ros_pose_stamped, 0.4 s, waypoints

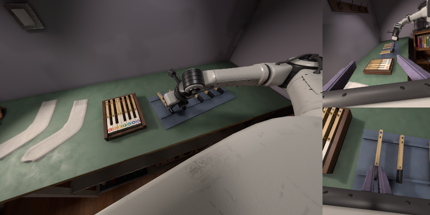R 451 -248 61, 42 0 -91, 0 -100 0, 10. L 420 336 262, 30 -95 -12, -95 -28 -13, 128. Base. Head -27 50. Camera 139 -35 500, 57 -29 -77, -45 -89 0
right_pose: {position: {x: 0.4513, y: -0.2483, z: 0.0613}, orientation: {x: -0.976, y: 0.000, z: -0.216, w: 0.001}}
right_gripper: {position: 0.0100}
left_pose: {position: {x: 0.4201, y: 0.3360, z: 0.2617}, orientation: {x: 0.572, y: -0.483, z: 0.560, w: 0.355}}
left_gripper: {position: 0.1280}
base: {forward: 0.0000, left: 0.0000, turn_left: 0.000}
head: {pan: -0.471, tilt: 0.873}

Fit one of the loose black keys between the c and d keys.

right_pose: {position: {x: 0.4604, y: -0.2088, z: 0.1114}, orientation: {x: -0.976, y: 0.000, z: -0.218, w: 0.001}}
right_gripper: {position: 0.0001}
left_pose: {position: {x: 0.4205, y: 0.3356, z: 0.2606}, orientation: {x: 0.573, y: -0.482, z: 0.561, w: 0.354}}
head: {pan: -0.470, tilt: 0.873}
